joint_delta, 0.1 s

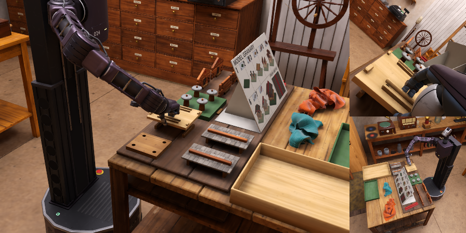R joints 86 46 -126 75 -8 45 69, 498 -159 87, 3 29 -96, 9 95 29, 32, tips 13 16 104, 20 60 105, 6 61 105, -8 33 50, -18 33 46. Torso joints 750. Base. Camera 977 -1270 778, -33 81 -49, 92 39 3

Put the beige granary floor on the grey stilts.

R548491496552482467561485t502521495i499488497m499491497r500500498l500500498
